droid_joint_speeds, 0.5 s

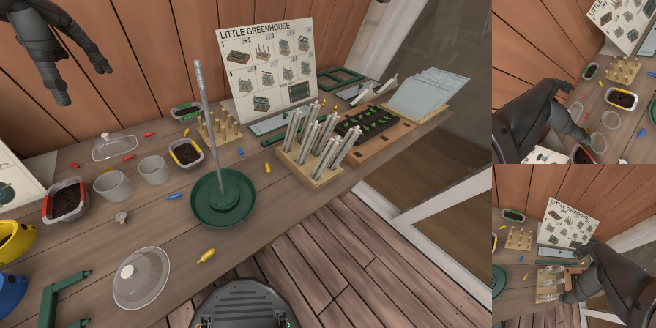R joints 150 35 -83 86 99 -104 53, 460 -156 384, 0 0 -100, 100 0 0, 87, tips 15 -4 124, 23 98 126, 6 98 125, -10 40 66, -22 39 60. L joints 134 57 -79 106 90 -98 49, 476 259 267, 0 0 -100, -100 0 0, 96, tips 15 12 123, 23 -106 124, 6 -106 125, -10 -40 66, -22 -39 60. Torso joints 163. Base. Camera 174 -3 396, 63 -4 -77, -4 -100 1

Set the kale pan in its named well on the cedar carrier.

[0.00, 0.00, 0.00, 0.00, 0.00, 0.00, 0.00, 0.09, 0.000, 0.000, 0.000, 0.000, 0.000, 0.000, 0.000, 0.000, 0.000, 0.000, 0.000, 0.000, 0.000, 0.000, 0.000, -0.27, -0.31, -0.17, -0.30, -0.39, 0.18, 0.27, 0.14, 0.000, -0.029, 0.006, 0.001, 0.024, 0.004, 0.001, 0.018, 0.002, 0.000, 0.000, 0.000, 0.000, 0.000, -0.003, 0.000, 0.000, 0.000, 0.000]
